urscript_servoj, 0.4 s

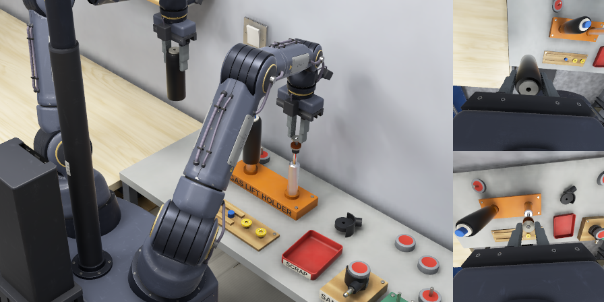R joints -30 47 -21 69 -4 71 16, 561 -80 224, 0 0 -100, 0 -100 0, 26. L joints -14 13 -5 86 -19 85 11, 443 236 353, 0 0 -100, -1 -100 0, 50. Torso joints 540. Base. Camera -648 -991 1240, 59 56 -58, 70 -72 1
servoj([-0.5240, 0.8249, -0.3654, 1.2002, -0.0767, 1.2443, 0.2879]) # right
rq_move(196) # right
servoj([-0.2366, 0.2302, -0.0828, 1.4960, -0.3242, 1.4749, 0.1892]) # left
rq_move(140) # left
set_torso([0.540])
set_base([0.000, 0.000, 0.0000])

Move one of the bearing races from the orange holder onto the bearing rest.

servoj([-0.6114, 0.7477, -0.3655, 1.2211, -0.0888, 1.3224, 0.3524]) # right
rq_move(255) # right
servoj([-0.2371, 0.2293, -0.0825, 1.4947, -0.3243, 1.4771, 0.1893]) # left
rq_move(163) # left
